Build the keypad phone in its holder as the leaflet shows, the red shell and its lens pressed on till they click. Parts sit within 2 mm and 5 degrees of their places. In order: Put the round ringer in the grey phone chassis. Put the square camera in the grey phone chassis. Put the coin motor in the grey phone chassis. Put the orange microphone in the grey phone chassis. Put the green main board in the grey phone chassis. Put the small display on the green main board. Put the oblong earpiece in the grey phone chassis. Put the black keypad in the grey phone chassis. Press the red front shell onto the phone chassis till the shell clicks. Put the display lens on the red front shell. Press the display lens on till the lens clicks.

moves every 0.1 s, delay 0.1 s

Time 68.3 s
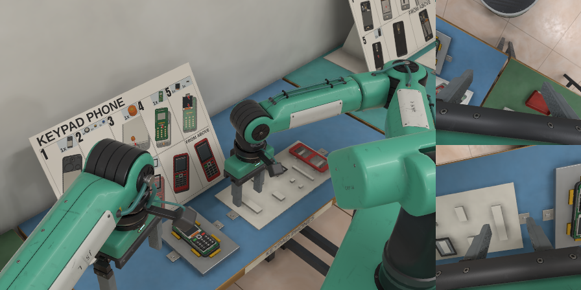C540 R521734485499600499427499432056e609680514 L468683388500600500454500411110e432645304

R536499537
R536500537
R536501537
R536501537
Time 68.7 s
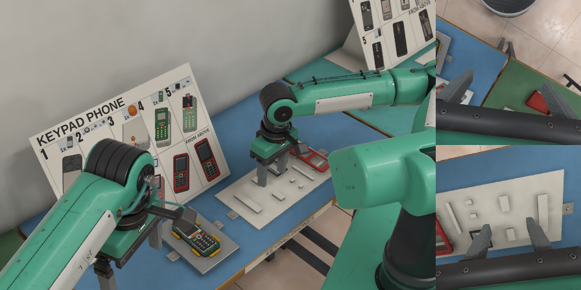C540 R534734499499600499427499432056e625677509 L468683388500600500454500411110e432645304

R536503537e533493483
R536504537e529497484
R536506537e526496483
R533507534e521496486
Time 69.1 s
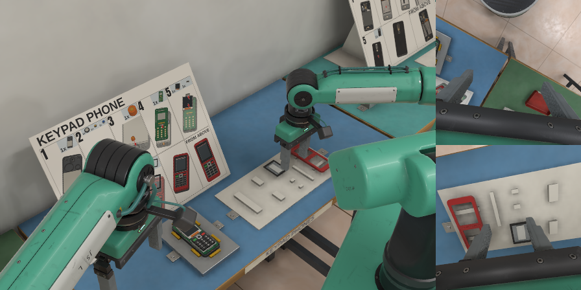C540 R549736514499600499427499432056e639674502 L468683388500600500454500411110e432645304

R528508528e513496490
R520506520
R512506511
R506504504
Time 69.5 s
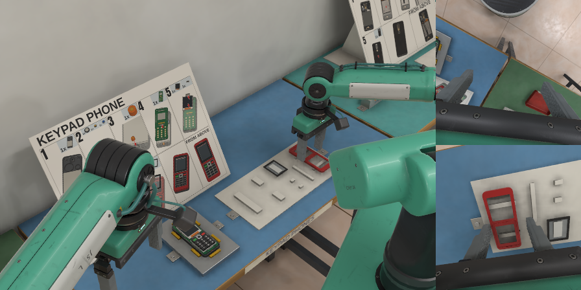C540 R560740526499600500427499432056e647672496 L468683388500600500454500411110e432645304

R502501501
hold
hold
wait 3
R500499498
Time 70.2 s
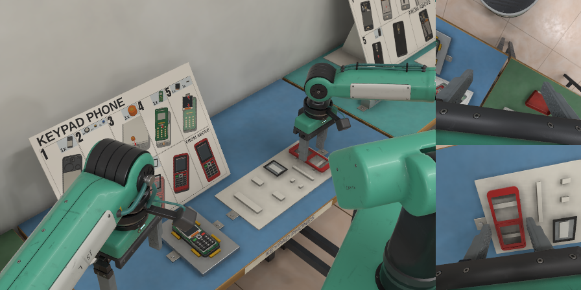C540 R560741526499600500427499432056e647672496 L468683388500600500454500411110e432645304

hold
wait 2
R500503499
R500507499
R500507499
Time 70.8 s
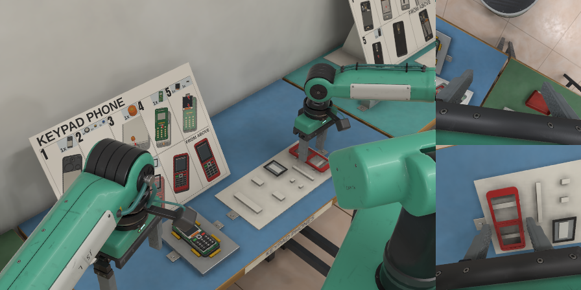C540 R560742526499600500427499432056e647672496 L468683388500600500454500411110e432645304

R501504499
hold
R500500499
R500499499
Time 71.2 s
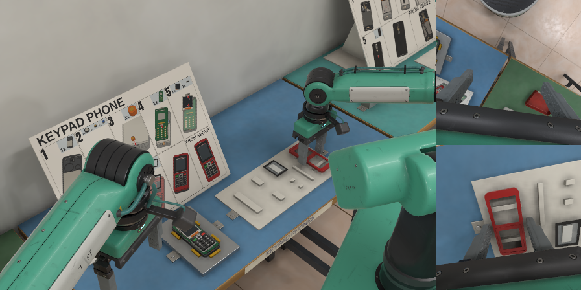C540 R560744526499600500427499432056e647672496 L468683388500600500454500411110e432645304

hold
R501499499500500500460
R500499499500500500460
R500499499500500500460
R500498499500500500490
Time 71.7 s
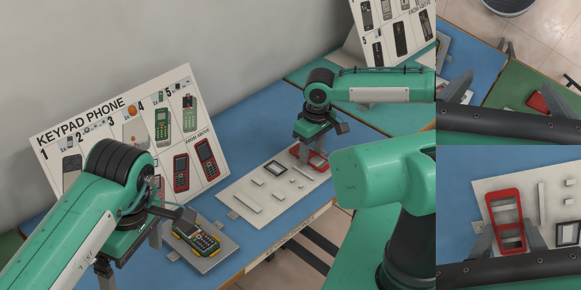C540 R560744526499600500427499432048e647672497 L468683388500600500454500411110e432645304

R501498499500500500490
R501495499500500500490
R500492498
R495489494
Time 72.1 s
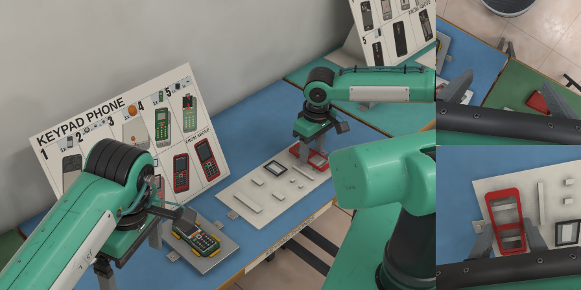C540 R560742526499600500427499432047e647672496 L468683388500600500454500411110e432645304

R489487488
R477486477
R467486468
R462488464
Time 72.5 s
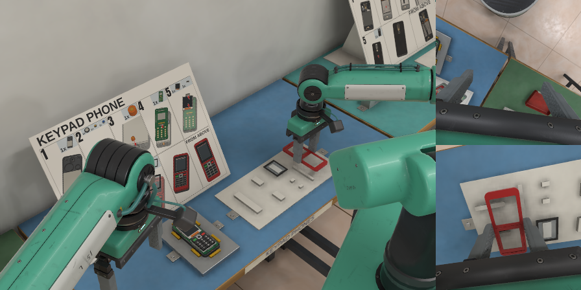C540 R551737518499600500427499432047e642673500 L468683388500600500454500411110e432645304

R462491463
R462493463
R463494463
R462495463
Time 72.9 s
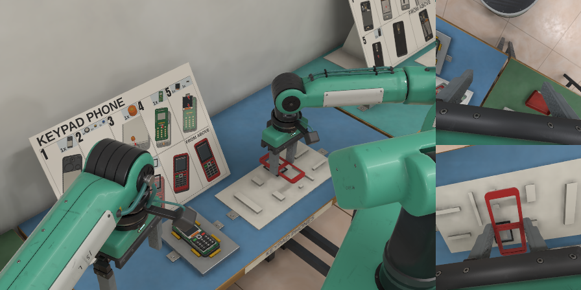C540 R535735503500600500427500432047e628676508 L468683388500600500454500411110e432645304

R462497463
R462498463e451506517
R462499463e449506514
R462500464
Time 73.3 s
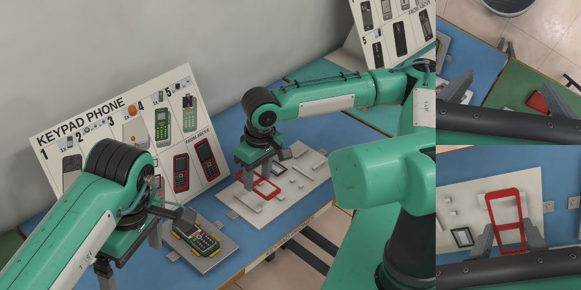C540 R519734488500600500427500432047e608679515 L468683388500600500454500411110e432645304

R463502463
R463502463
R463503463
R462504463
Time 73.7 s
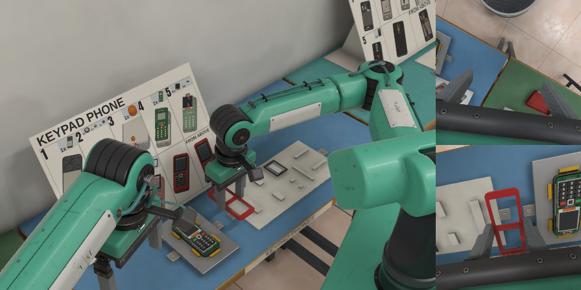C540 R504735474500600499427500432047e585683517 L468683388500600500454500411110e432645304

R464505464e444505495
R469505469
R475505475
R485505484
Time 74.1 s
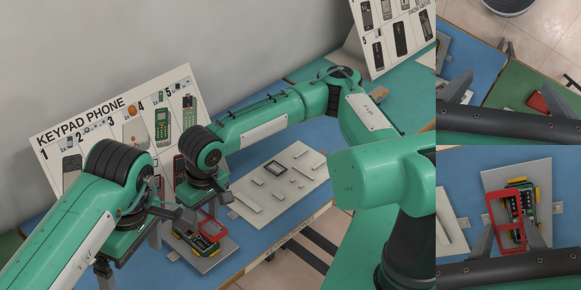C540 R491737462500600499427500432047e569685516 L468683388500600500454500411110e432645304

R492504491
R497502496
hold
hold
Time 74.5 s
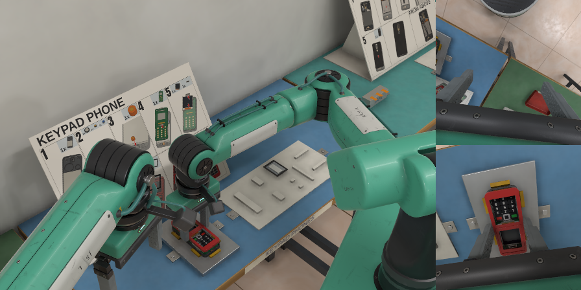C540 R488739459500600499427499432047e562687514 L468683388500600500454500411110e432645304

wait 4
R501499500
hold
R501499499
hold
hold
R501502499
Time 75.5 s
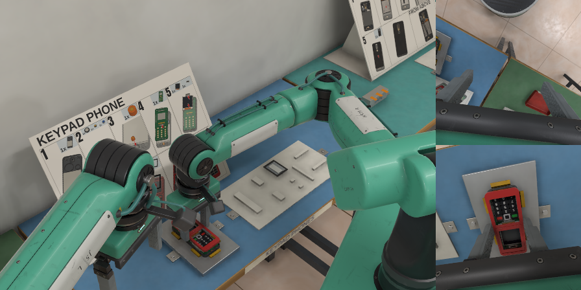C540 R488739459500600499427499432047e563687514 L468683388500600500454500411110e432645304

R501505499
R501506499
R500503499
hold
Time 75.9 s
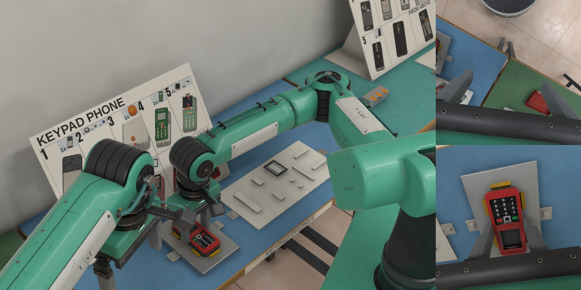C540 R488741459500600499427499432047e563688514 L468683388500600500454500411110e432645304

hold
hold
R501501499
R501503499
R501505499
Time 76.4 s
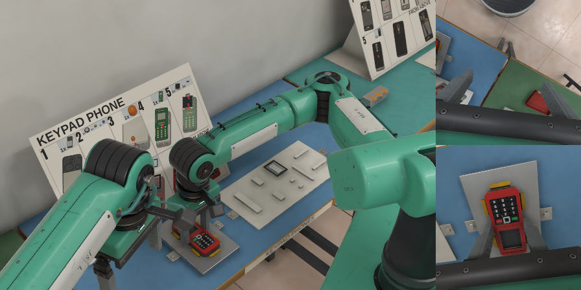C540 R488742459500600499427499432047e563688514 L468683388500600500454500411110e432645304

R501508499
R501510499
R501511499
hold
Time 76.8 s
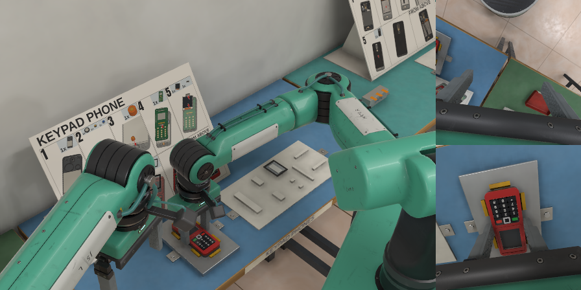C540 R488742459499600499427499432048e563688514 L468683388500600500454500411110e432645304

hold
R501505499
R501500499
R501498499
R501496499500500500500
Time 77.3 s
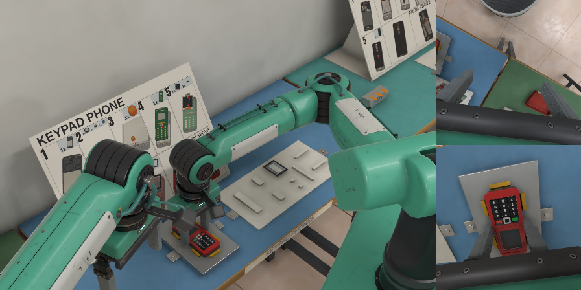C540 R488742459500600499427499432048e563688514 L468683388500600500454500411110e432645304

hold
hold
hold
R500499499
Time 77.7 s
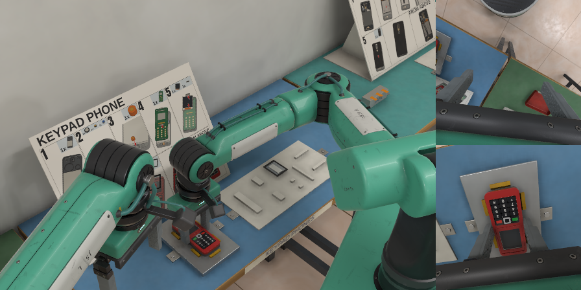C540 R488741459500600499427499432047e563688514 L468683388500600500454500411110e432645304

hold
R500500499
R501501499
R501501499
R501500499500500500510
R500500499500500500507
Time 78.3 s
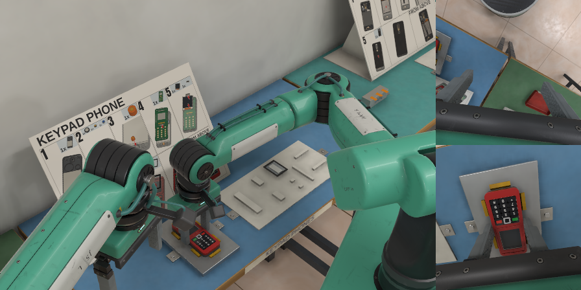C540 R488742459500600499427499432051e563688514 L468683388500600500454500411110e432645304

hold
hold
R501498499
R501495499
R502491500
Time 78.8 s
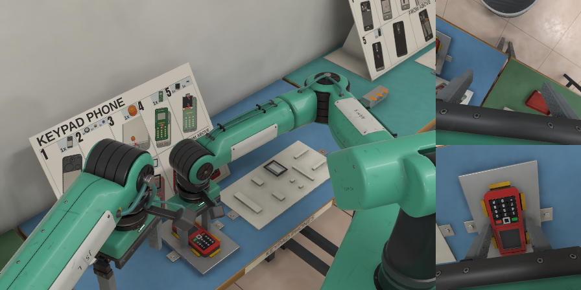C540 R488742459500600499427499432054e563688514 L468683388500600500454500411110e432645304

R505490505
R510489511
R520489523
R529489533500500500492
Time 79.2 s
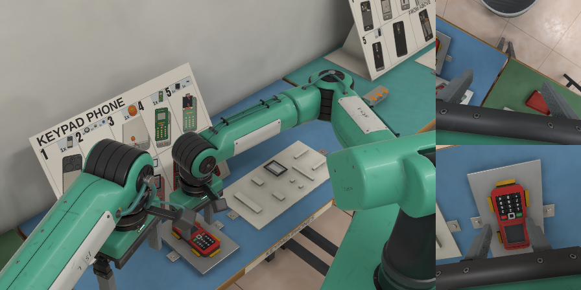C540 R490738461500600499427499432054e566687515 L468683388500600500454500411110e432645304

R534490538e551490506
R534492539e551490503
R533494538e549492500
R533497538e549492498
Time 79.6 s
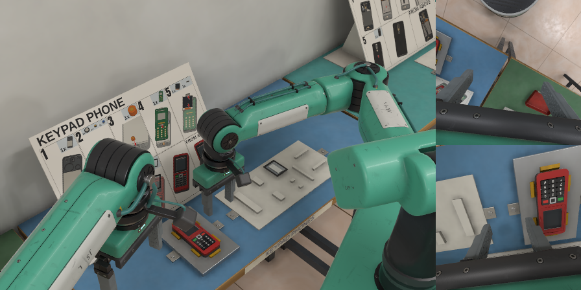C540 R505734478499600499427499432054e591682517 L468683388500600500454500411110e432645304

R533498538
R533499538
R533501538
R534504538
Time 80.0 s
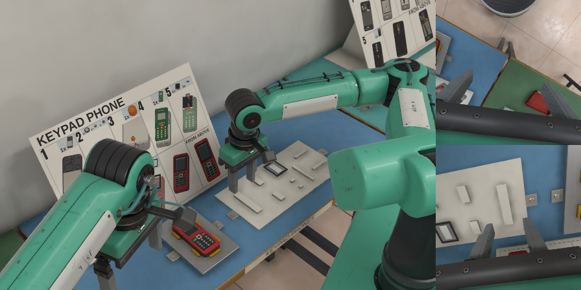C540 R518734494499600499427499432046e611679514 L468683388500600500454500411110e432645304

R534507538
R533509537
R528510532
R522510525
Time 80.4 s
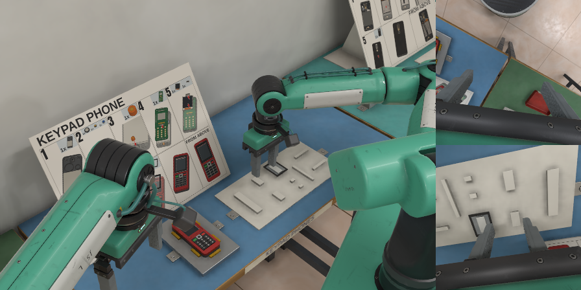C540 R532738510499600499427499432046e626677509 L468683388500600500454500411110e432645304

R514510515
R508508508
hold
R502500500
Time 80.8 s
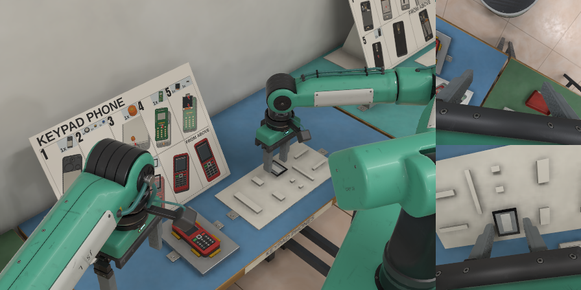C540 R537742516499600499427499432046e629677508 L468683388500600500454500411110e432645304

R501499499
hold
hold
R500503499
R500507498
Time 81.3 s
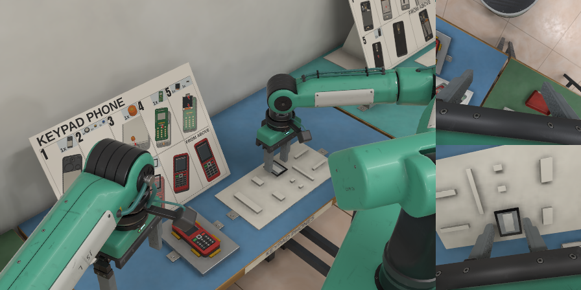C540 R537742516499600500427499432046e629677507 L468683388500600500454500411110e432645304

R500506498
R500503499
hold
hold
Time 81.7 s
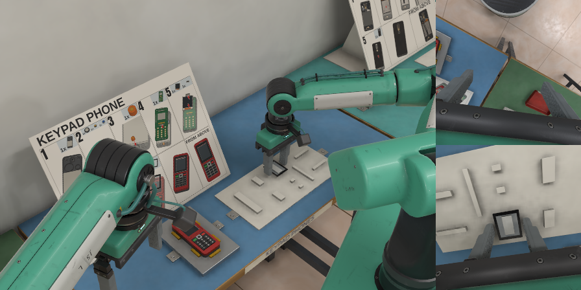C540 R537745516499600500427499432046e629677508 L468683388500600500454500411110e432645304

hold
R500499498500500500497
R500499498500500500496
hold
R501499499500500500497
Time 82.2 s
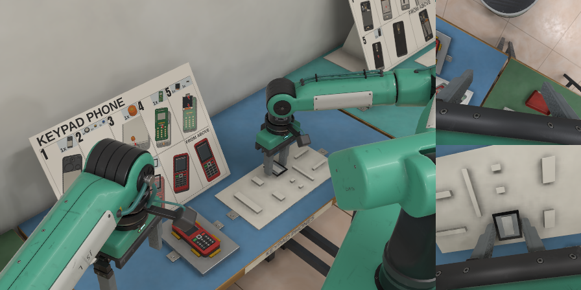C540 R537745516499600499427499432042e629677508 L468683388500600500454500411110e432645304

hold
R501499499500500500497
R500499499
hold
R500497499501500500496
R500494499501500500508
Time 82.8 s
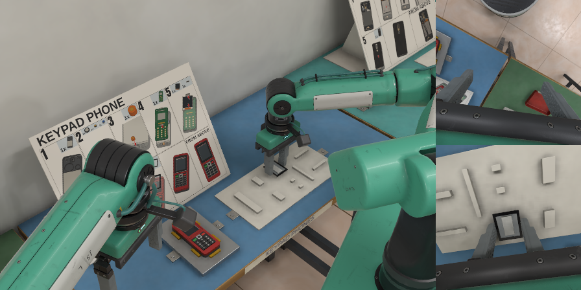C540 R537745516500600499427499432039e629677508 L468683388500600500454500411110e432645304

R498489496
R493485492
R484483483
R474483473
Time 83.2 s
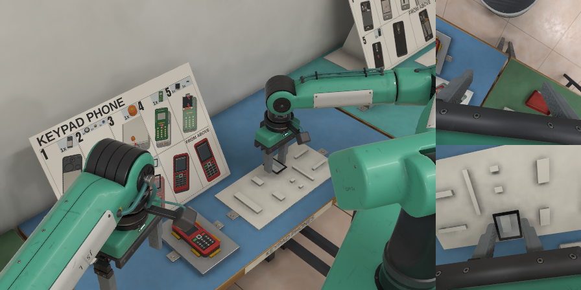C540 R535740514499600500427500432040e626677509 L468683388500600500454500411110e432645304

R467485465
R464487463e459505514
R464491463e457503513
R464494463
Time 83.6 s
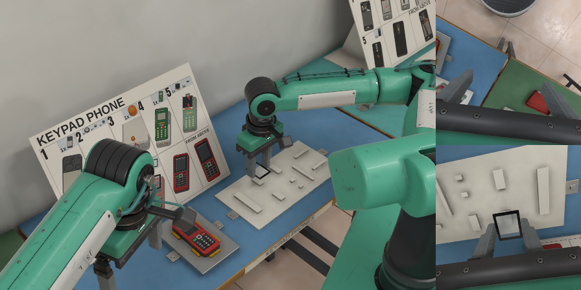C540 R521735501500600500427500432040e611679514 L468683388500600500454500411110e432645304

R464497462
R464498462
R465500463
R465502463
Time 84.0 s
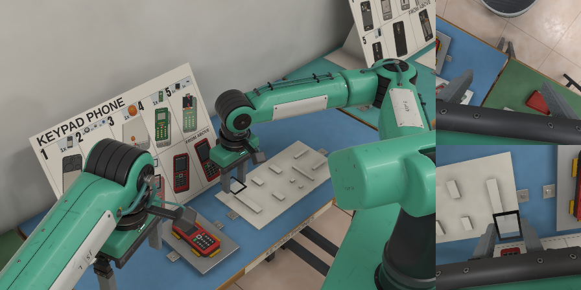C540 R508734488500600500427500432040e596681517 L468683388500600500454500411110e432645304

R465504463
R465504463e448504496
R468504466
R473504471
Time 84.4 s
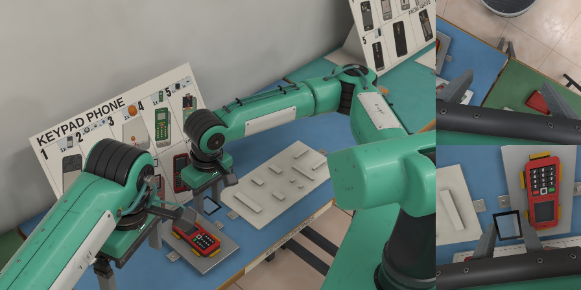C540 R491736471500600500427500432040e570684516 L468683388500600500454500411110e432645304

R481505479
R489505488
R496503494
hold
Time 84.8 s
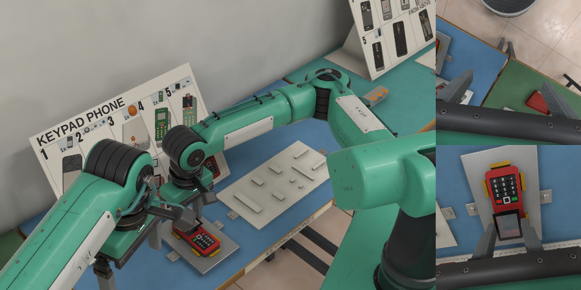C540 R484738464500600500427500432040e562686514 L468683388500600500454500411110e432645304

hold
R500499499
hold
R500501499
R501504499
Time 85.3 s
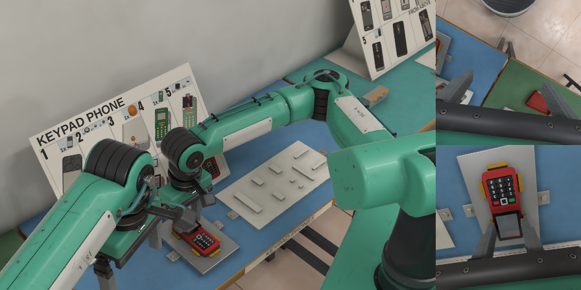C540 R484738464500600500427500432040e561686514 L468683388500600500454500411110e432645304

R501505499
R500503499
R500501499
hold
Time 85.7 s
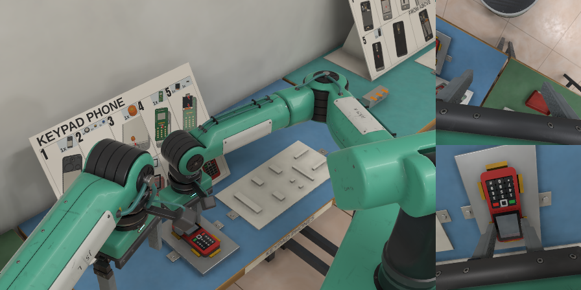C540 R484740464500600500427500432040e561687514 L468683388500600500454500411110e432645304

hold
hold
R501499499500500500510
R501499499500500500505
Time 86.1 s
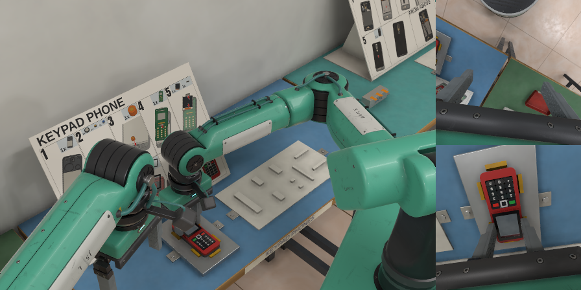C540 R484741463500600500427500432046e562687514 L468683388500600500454500411110e432645304

hold
hold
R500498499
R500495499
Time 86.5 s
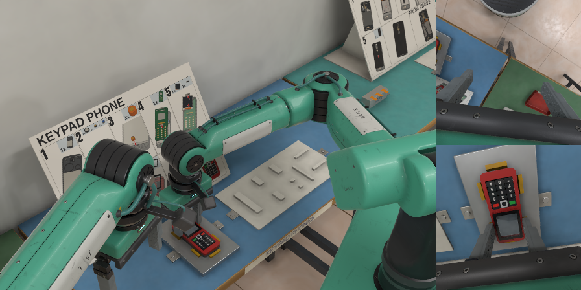C540 R484740463500600500427500432045e562687514 L468683388500600500454500411110e432645304

R500493499
hold
hold
R501499499500500500469
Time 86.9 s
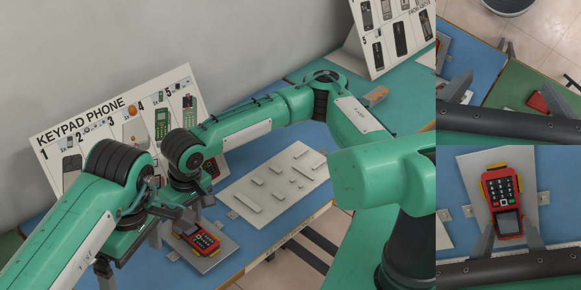C540 R484739463500600500427500432045e561687514 L468683388500600500454500411110e432645304

hold
hold
hold
hold
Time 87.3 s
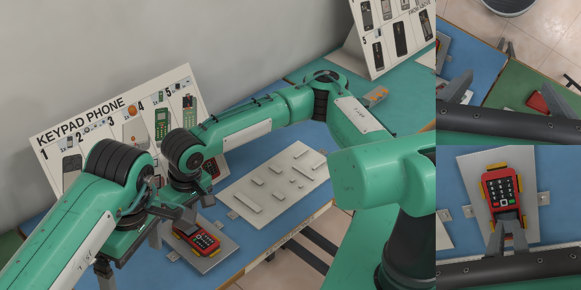C540 R484739463500600500427500432014e561687514 L468683388500600500454500411110e432645304

hold
R501501500
R501504500
R500505500
R500505499
R500504499
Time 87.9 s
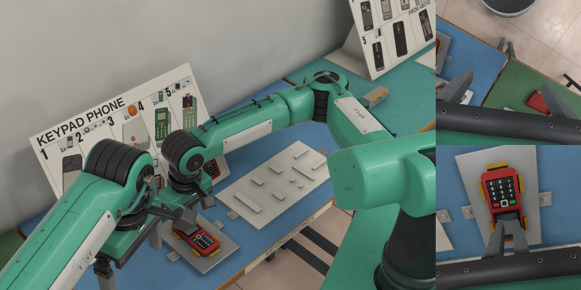C540 R484740464500600499427500432014e562687514 L468683388500600500454500411110e432645304

R501506499
R501506499
R501507499
hold
